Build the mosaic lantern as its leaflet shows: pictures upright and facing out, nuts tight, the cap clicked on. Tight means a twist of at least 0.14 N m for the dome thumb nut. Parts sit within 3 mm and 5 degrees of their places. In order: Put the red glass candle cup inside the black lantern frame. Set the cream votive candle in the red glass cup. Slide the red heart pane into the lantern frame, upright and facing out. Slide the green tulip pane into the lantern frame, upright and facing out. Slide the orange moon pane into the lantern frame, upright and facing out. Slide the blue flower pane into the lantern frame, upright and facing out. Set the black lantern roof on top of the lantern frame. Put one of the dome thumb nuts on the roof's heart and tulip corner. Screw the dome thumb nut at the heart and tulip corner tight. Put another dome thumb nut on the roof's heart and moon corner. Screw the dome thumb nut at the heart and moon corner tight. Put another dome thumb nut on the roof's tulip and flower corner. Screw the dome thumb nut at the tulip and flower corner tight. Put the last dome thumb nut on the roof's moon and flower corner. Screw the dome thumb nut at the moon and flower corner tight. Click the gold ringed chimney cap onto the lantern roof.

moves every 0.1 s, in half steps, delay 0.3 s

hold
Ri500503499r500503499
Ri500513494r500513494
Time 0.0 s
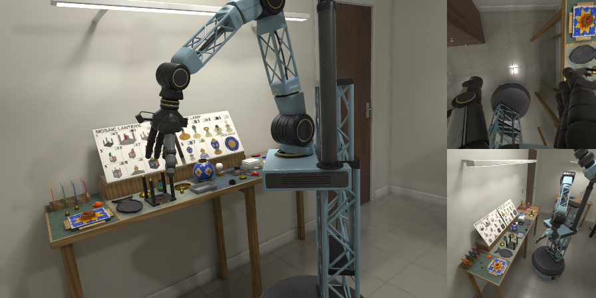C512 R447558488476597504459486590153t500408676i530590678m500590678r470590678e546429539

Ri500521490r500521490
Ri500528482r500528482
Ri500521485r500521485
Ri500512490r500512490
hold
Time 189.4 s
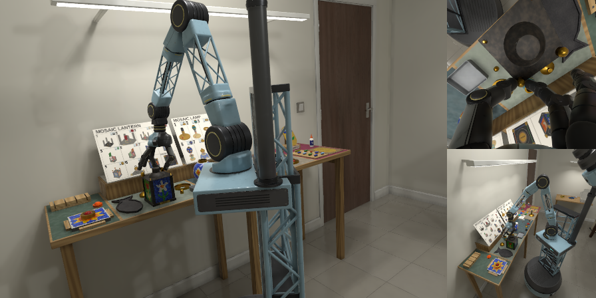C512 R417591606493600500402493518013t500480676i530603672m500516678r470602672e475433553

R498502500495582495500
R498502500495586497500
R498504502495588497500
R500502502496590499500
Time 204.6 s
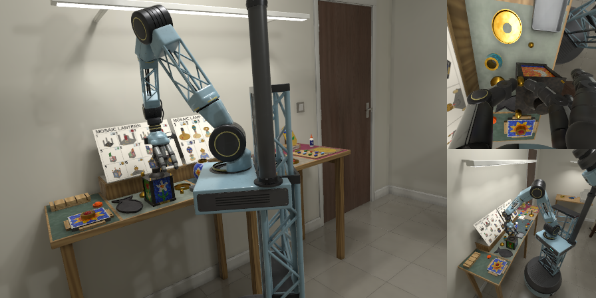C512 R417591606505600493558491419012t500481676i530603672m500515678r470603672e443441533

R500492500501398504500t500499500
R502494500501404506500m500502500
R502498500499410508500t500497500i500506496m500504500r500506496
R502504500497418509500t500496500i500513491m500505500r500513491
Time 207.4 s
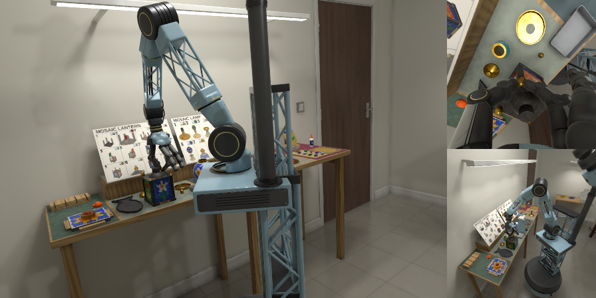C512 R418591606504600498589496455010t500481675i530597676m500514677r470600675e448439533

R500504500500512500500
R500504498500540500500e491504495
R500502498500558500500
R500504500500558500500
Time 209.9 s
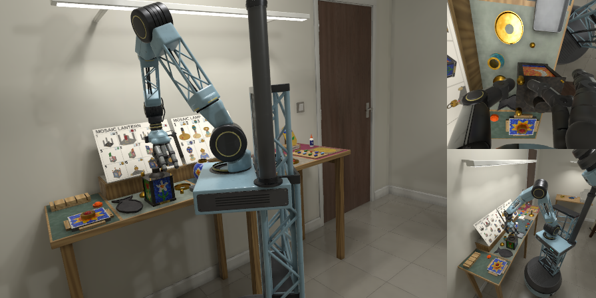C512 R418588606503600496557496418025t500475675i530608670m500523677r470611668e444440529

R593510513498486498500i500504496
R583554511500488498500i500503497
R554590508500490498500i500503497r500503497
R520608501i500503497
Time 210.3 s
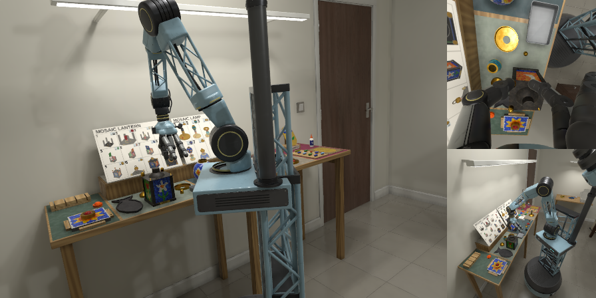C512 R430579608503600496562495422027t500474676i530621660m500524678r470623658e453436525

R502610498i500503497
R495602495i500503497
R495584495i500503497
R495560497
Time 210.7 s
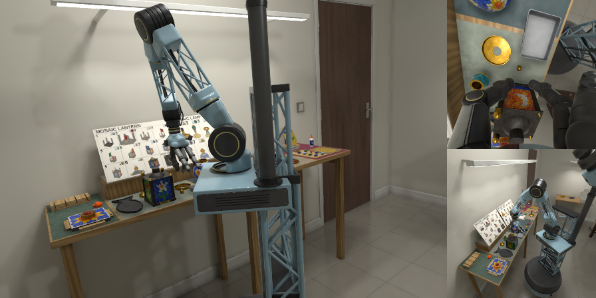C512 R439599609504600495567494426028t500474676i530619662m500525678r470622659e445441535

R497536496i500503497
R498516498i500504497
hold
hold
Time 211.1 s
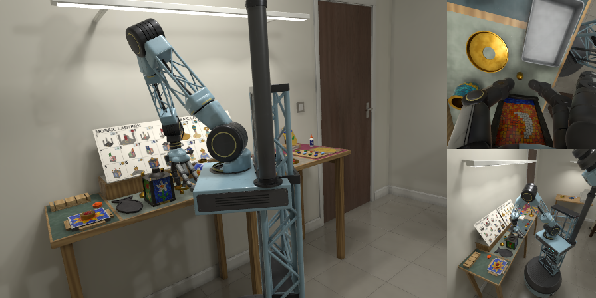C512 R439615608504600495567493426028t500474676i530617664m500525678r470622659e433450546

Ri500505496
R500506498i500505496
R500520498i500504496
R500530498
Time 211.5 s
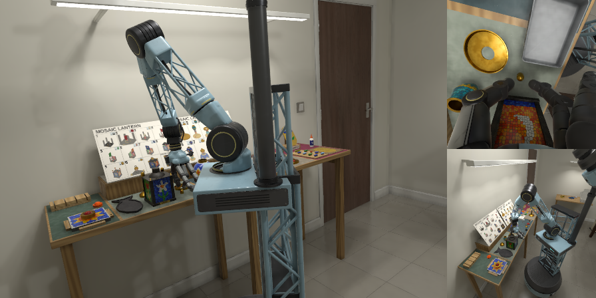C512 R438616608504600495567494426028t500474676i530620661m500525678r470622659e433450547

R500534500i500503497
R500526500i500503497
hold
R502502500
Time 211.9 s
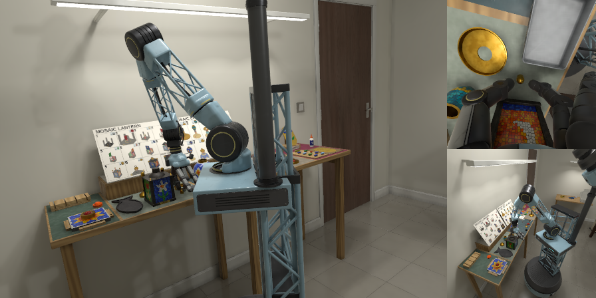C512 R438621608504600495566494426028t500474676i530621660m500525678r470622659e431452550

R502502500t500502500m500497500r500503498
Rt500504500m500495500
hold
Rt500504500m500495500
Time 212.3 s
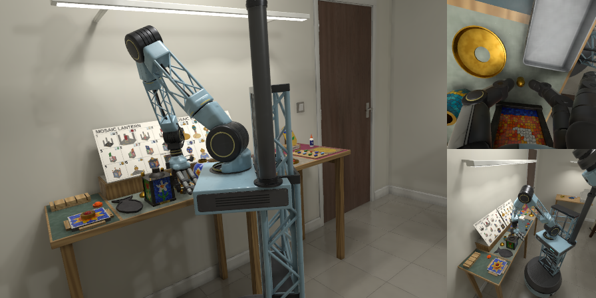C512 R438623608504600496567494426028t500474675i530621661m500525678r470622659e429454552

Rt500504500m500495500
Rt500504500m500495500
Rt500504500m500495500
Rt500504500m500499500
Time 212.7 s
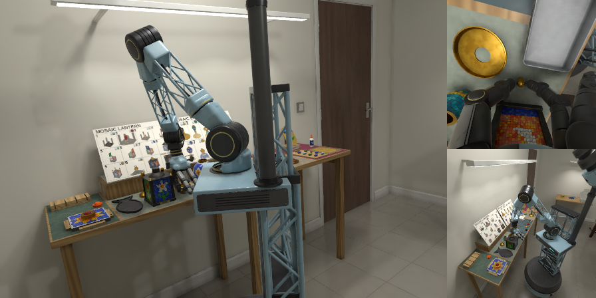C512 R438623608503600496567495426020t500477676i530620661m500519678r470624657e430454552

Rt500502499m500496498r500499501
Rt500504499i500500499m500493497r500494505
Ri500497503r500493506
Ri500495504m500493498r500492506
Ri500497503r500492506
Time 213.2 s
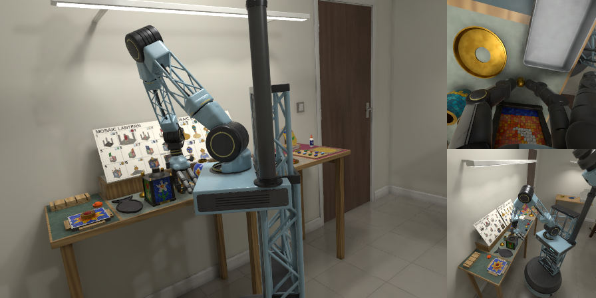C512 R438623608503600496567495426015t500479676i530620661m500517678r470624657e430454552

Ri500497502r500492506
Rt500505498i500497502r500492505
R500498498r500492505
R500486498r500492505
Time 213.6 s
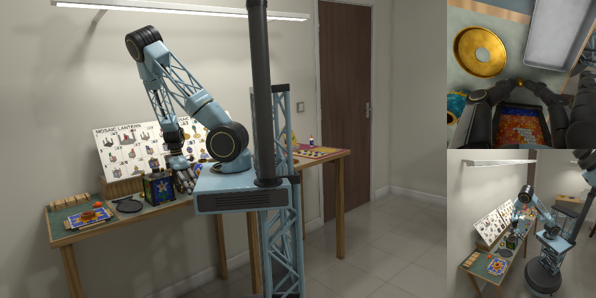C512 R438623608503600496567495426014t500478676i530615665m500515678r470616664e430454552

R502470500
R502454500500498500500
R498436498500492500500
R495414497500480500500
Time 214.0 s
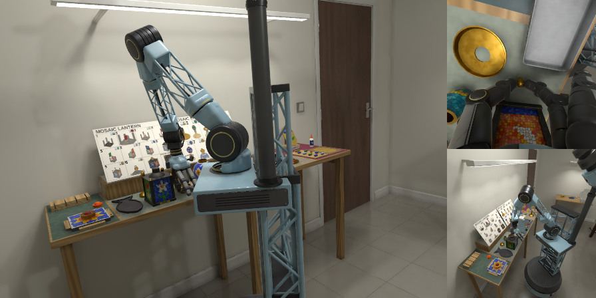C512 R438622608504600496567494426014t500479676i530609670m500516678r470607670e430453551

R494398491498462500500e580440443
R492396485498440502500
R487408484496422503500
R485428482496412503500
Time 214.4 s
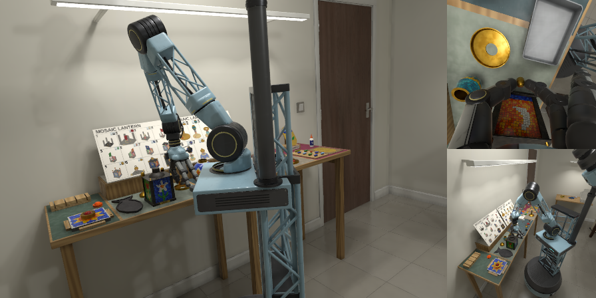C512 R438609607503600496572495431014t500479676i530608670m500516678r470604672e438446541

R485446482496410503500
R485462482496410503500
R485472482496410503500
R485480482496410503500
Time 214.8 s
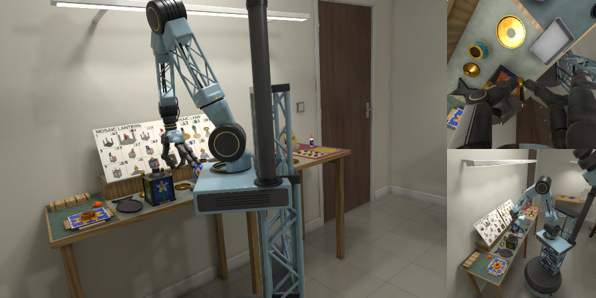C512 R436589604503600496597496477014t500479676i530608670m500516678r470603672e459434533

R487482482496412503500
R487486480497412505500
R485490480497412505500
R487490482497412505500
